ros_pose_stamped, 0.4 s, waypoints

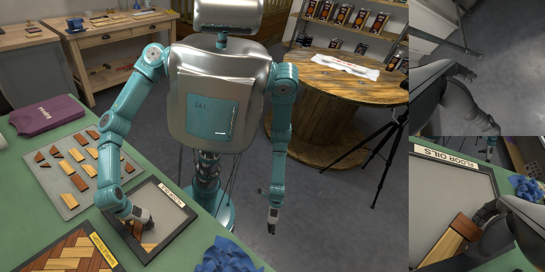R 468 -189 835, 6 -23 -97, -25 94 -23, 48, tips 15 17 124, 24 81 126, 7 78 125. L 152 391 575, -34 24 -91, -94 -1 34, 96, tips 15 12 123, 21 -106 124, 4 -106 125. Base. Camera 835 100 1680, -74 -12 -66, -22 97 7
right_pose: {position: {x: 0.4685, y: -0.1890, z: 0.8347}, orientation: {x: -0.128, y: 0.985, z: -0.116, w: 0.016}}
right_gripper: {position: 0.0475}
right_thumb: {thumb_x: 0.0150, thumb_y: 0.0167, thumb_z: 0.1244}
right_index: {index_x: 0.0236, index_y: 0.0808, index_z: 0.1258}
right_middle: {middle_x: 0.0067, middle_y: 0.0777, middle_z: 0.1253}
left_pose: {position: {x: 0.1519, y: 0.3910, z: 0.5754}, orientation: {x: 0.678, y: -0.704, z: -0.208, w: 0.039}}
left_gripper: {position: 0.0960}
left_thumb: {thumb_x: 0.0152, thumb_y: 0.0120, thumb_z: 0.1231}
left_index: {index_x: 0.0212, index_y: -0.1057, index_z: 0.1242}
left_middle: {middle_x: 0.0041, middle_y: -0.1062, middle_z: 0.1253}
base: {forward: 0.0000, left: 0.0000, turn_left: 0.000}

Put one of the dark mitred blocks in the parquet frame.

right_pose: {position: {x: 0.4706, y: -0.1926, z: 0.8346}, orientation: {x: -0.128, y: 0.985, z: -0.118, w: 0.016}}
right_gripper: {position: 0.0469}
right_thumb: {thumb_x: 0.0152, thumb_y: 0.0165, thumb_z: 0.1244}
right_index: {index_x: 0.0240, index_y: 0.0799, index_z: 0.1257}
right_middle: {middle_x: 0.0068, middle_y: 0.0770, middle_z: 0.1253}
left_pose: {position: {x: 0.1519, y: 0.3910, z: 0.5755}, orientation: {x: 0.678, y: -0.704, z: -0.208, w: 0.039}}
base: {forward: 0.0000, left: -0.0002, turn_left: 0.000}
